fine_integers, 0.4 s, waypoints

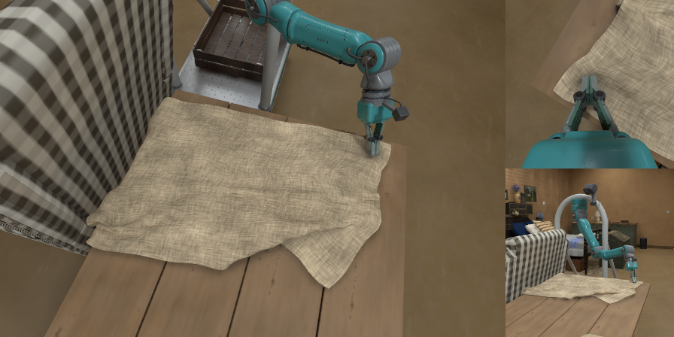R 837 647 837, 52 32 -79, 53 -85 1, 0. Camera 1294 416 1463, -44 -9 -89, -27 96 4
83694,64688,83698,-27065,-7780,-9346,0

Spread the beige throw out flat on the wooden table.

84327,67057,83673,-26889,-7945,-9276,0
